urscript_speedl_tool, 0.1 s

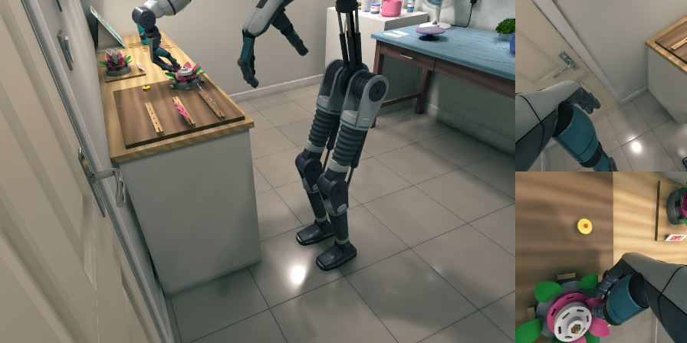R -440 494 1692, 73 68 6, -64 65 41, 4, tips 22 45 154, 34 71 155, 9 69 155. L 26 250 822, 27 96 12, 87 -30 39, 119, tips 22 14 152, 30 -130 154, 6 -130 154. Base. Camera 1398, -4 56 83, 100 7 0

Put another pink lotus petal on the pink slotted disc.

speedl(in_tool([0.000, 0.000, 0.000, 0.00, 0.00, 0.00]), a=5) # right
rq_move(220) # right
set_thumb([0.000, 0.000, 0.000]) # right
set_index([0.000, 0.000, 0.000]) # right
set_middle([0.000, 0.000, 0.000]) # right
speedl(in_tool([0.000, 0.000, 0.000, 0.00, 0.00, 0.00]), a=5) # left
rq_move(0) # left
set_thumb([0.000, 0.000, 0.000]) # left
set_index([0.000, 0.000, 0.000]) # left
set_middle([0.000, 0.000, 0.000]) # left
set_base([0.000, 0.000, 0.00])
